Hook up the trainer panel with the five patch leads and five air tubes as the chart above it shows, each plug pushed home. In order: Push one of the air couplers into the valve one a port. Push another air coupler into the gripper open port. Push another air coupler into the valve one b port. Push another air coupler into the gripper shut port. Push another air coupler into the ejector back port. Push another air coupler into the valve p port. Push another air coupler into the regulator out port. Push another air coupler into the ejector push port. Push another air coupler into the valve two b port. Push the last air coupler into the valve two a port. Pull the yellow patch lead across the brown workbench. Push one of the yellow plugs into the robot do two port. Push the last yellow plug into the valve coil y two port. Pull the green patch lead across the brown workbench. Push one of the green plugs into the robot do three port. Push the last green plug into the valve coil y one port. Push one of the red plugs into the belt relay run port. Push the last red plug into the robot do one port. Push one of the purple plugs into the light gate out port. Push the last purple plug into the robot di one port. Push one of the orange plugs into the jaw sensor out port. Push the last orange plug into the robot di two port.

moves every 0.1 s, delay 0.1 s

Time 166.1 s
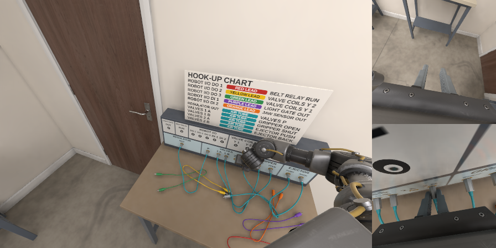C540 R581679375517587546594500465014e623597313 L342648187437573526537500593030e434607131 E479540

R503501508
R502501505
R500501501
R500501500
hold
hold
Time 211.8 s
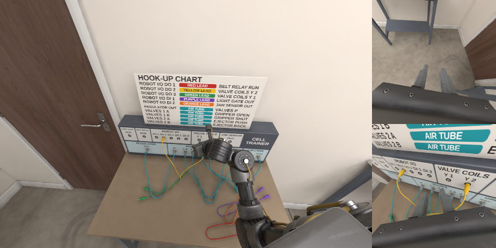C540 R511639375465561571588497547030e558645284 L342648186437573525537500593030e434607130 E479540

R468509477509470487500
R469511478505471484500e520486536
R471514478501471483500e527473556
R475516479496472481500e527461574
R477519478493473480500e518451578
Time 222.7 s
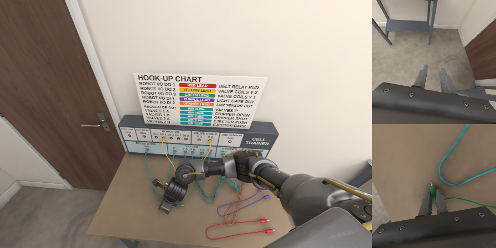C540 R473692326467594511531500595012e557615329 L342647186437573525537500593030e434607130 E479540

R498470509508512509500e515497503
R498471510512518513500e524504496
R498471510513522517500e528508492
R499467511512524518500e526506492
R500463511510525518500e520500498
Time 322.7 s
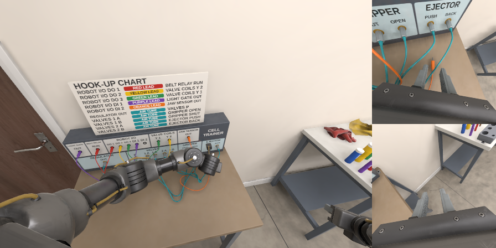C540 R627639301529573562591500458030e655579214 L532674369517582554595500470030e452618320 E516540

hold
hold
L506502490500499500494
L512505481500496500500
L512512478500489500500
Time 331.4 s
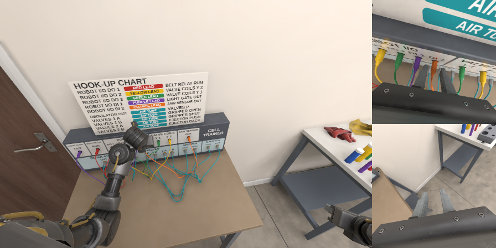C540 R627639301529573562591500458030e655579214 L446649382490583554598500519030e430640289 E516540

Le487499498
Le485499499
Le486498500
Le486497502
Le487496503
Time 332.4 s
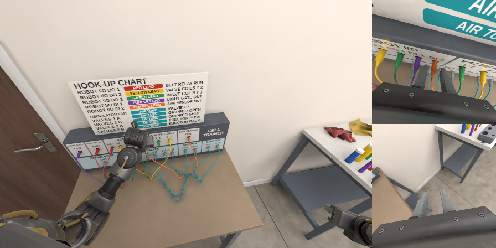C540 R627639301529573562591500458030e655579214 L446649382490583554598500519030e419638292 E516540

L468467476506501501500
L450474470511501503500
L443480467517500504500
L442484467523500506500
L445484469527500507500e441491422
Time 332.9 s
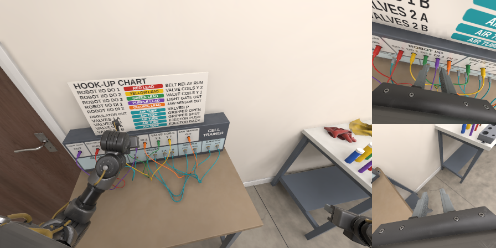C540 R627639301529573562591500458030e655579214 L430635371488575565598500518030e405637281 E516540

L446484470528500507500e420464427
L446483470528500507500e417447431
L444484470521501505500e420430441
L447487469512501503500e431421454
L453489471504501500500e441416465
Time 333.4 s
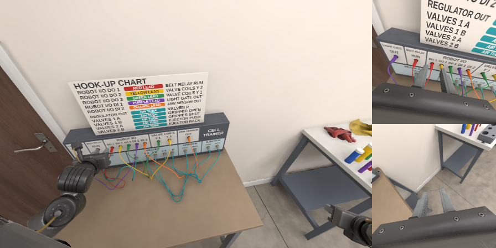C540 R627639301529573562591500458030e655579214 L405628356483541589598503518030e371620248 E516540

L465493477498501499500e456424478
L475496483495501498500e470436489
L481498487493500498500e478444497
L483498489493500498500e486456491
L482498489493500498500e498481476
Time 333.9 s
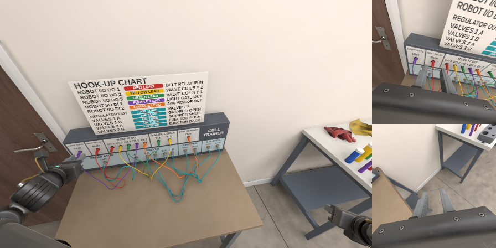C540 R627639301529573562591500458030e655579214 L389624346486543589599501515030e350585239 E516540

L478497485493500498500e507499463
L472497481492500498500e511507460
L477498483e510504473
L488500491496500500500e504501488
hold
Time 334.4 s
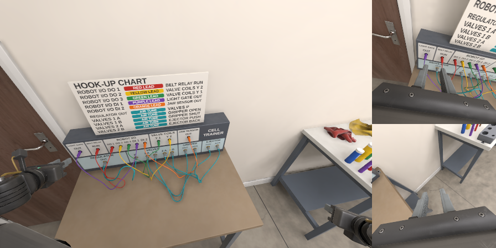C540 R627639301529573562591500458030e655579214 L378623339487553584599500515030e352582225 E516540

L501501501499500500500
L500501501
hold
hold
hold
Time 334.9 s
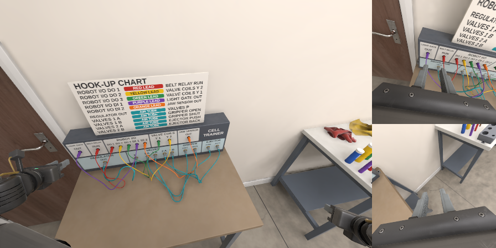C540 R627639300529573562591500458030e655579214 L378623338487554583599500515030e352582224 E516540

hold
hold
hold
hold
hold
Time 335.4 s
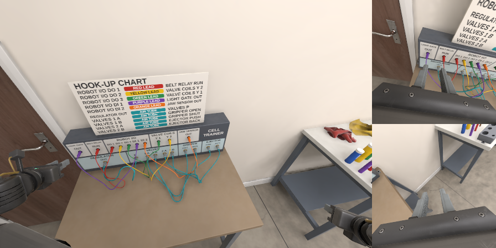C540 R627639301529573562591500458030e655579214 L378623338487554583599500515030e352582224 E516540

hold
hold
hold
hold
hold
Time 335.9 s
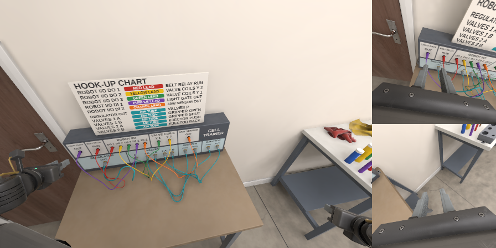C540 R627639301529573562591500458030e655579214 L378623339487554583599500515030e352582224 E516540

done
